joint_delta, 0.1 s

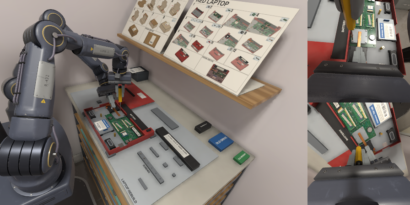R joints -64 58 -51 75 25 72 134, 472 69 143, 0 0 -100, -89 46 0, 16. L joints 11 37 2 106 34 47 -125, 449 113 49, 0 -71 -70, -100 -1 0, 0. Torso joints 457. Base. Camera 134 -632 620, 53 64 -55, 81 -58 10

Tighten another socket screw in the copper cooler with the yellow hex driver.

R535471577496431485232484 L499503499500499496500500 B500500500
